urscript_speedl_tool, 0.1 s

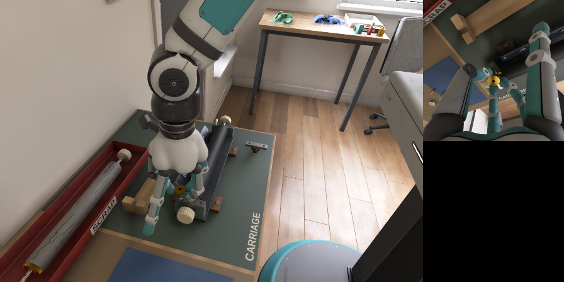R -46 407 359, 0 100 0, 99 0 -13, 20, tips 0 -17 146, 98 -32 142, 11 15 146, -11 15 146, -101 -33 140. Base. Camera 495, 3 61 79, 100 -4 0

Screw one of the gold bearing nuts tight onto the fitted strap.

speedl(in_tool([-0.004, 0.005, 0.011, 0.00, 0.00, 0.00]), a=5)
rq_move(247)
set_thumb([0.000, 0.000, 0.000])
set_index([0.000, 0.000, 0.000])
set_middle([0.000, 0.000, 0.000])
set_ring([0.000, 0.000, 0.000])
set_little([0.000, 0.000, 0.000])
set_base([0.000, 0.000, 0.00])
